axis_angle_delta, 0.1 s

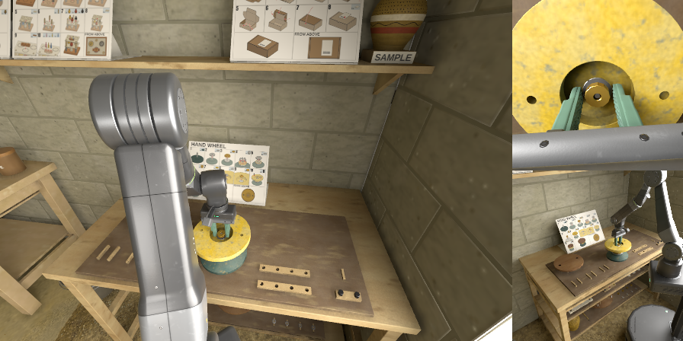R 418 -210 129, 1 0 -100, 60 80 0, 36. Base. Camera -92 -47 730, 72 -44 -54, -52 -85 0

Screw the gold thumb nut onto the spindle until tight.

position: 0.0 0.0 -0.1; rotation: 0.66 0.75 0.01 0.1; gripper: 1.7
base: 0.0 0.0 0.0
